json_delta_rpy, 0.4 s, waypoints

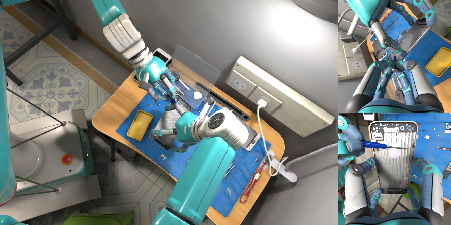R 571 -143 130, -39 41 -82, -12 -91 -40, 96, tips 0 -55 124, 53 0 124, 0 54 123, -56 0 124. L 590 -60 164, 41 -58 -71, -83 -56 -2, 3, tips 0 8 122, 8 0 123, 0 -9 123, -9 0 123. Base. Camera 474 -329 785, 15 33 -93, 95 -30 5

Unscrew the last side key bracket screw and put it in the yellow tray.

{"right": {"position": {"x": 0.0, "y": 0.1, "z": 0.2}, "grip": 0.64, "thumb": {"thumb_x": 0.0, "thumb_y": 15.8, "thumb_z": -0.2}, "index": {"index_x": -27.0, "index_y": 0.0, "index_z": -3.0}, "middle": {"middle_x": 0.0, "middle_y": -29.0, "middle_z": -3.0}, "ring": {"ring_x": 28.9, "ring_y": 0.0, "ring_z": -2.0}}, "left": {"position": {"x": 0.3, "y": -0.2, "z": 0.8}, "rotation": {"roll": 31.6, "pitch": -21.5, "yaw": -44.5}, "grip": 0.00, "thumb": {"thumb_x": 0.0, "thumb_y": -10.8, "thumb_z": -6.7}, "index": {"index_x": -16.1, "index_y": 3.0, "index_z": -10.1}, "middle": {"middle_x": 1.0, "middle_y": 15.4, "middle_z": -9.4}, "ring": {"ring_x": 17.4, "ring_y": 3.0, "ring_z": -10.5}}}
